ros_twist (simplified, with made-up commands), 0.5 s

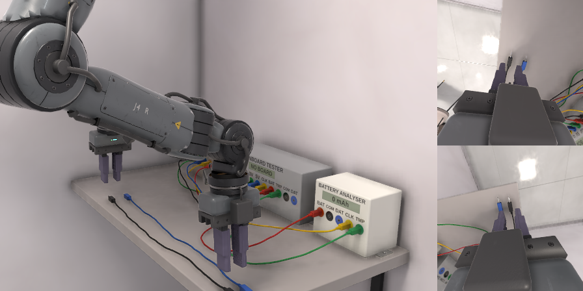R 194 -233 69, 0 -10 -99, -100 -5 0, 22. L 164 316 69, 0 10 -100, 100 5 0, 22. Base. Camera -226 -906 476, 49 84 -25, 87 -50 1

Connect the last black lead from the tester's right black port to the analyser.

right_twist: {linear: {x: -0.001, y: 0.013, z: -0.088}, angular: {x: 0.00, y: 0.00, z: 0.02}}
right_gripper: {position: 0.022}
left_twist: {linear: {x: -0.001, y: -0.014, z: -0.089}, angular: {x: 0.00, y: 0.00, z: -0.04}}
left_gripper: {position: 0.022}
cmd_vel: {linear: {x: 0.000, y: 0.000}, angular: {z: 0.000}}
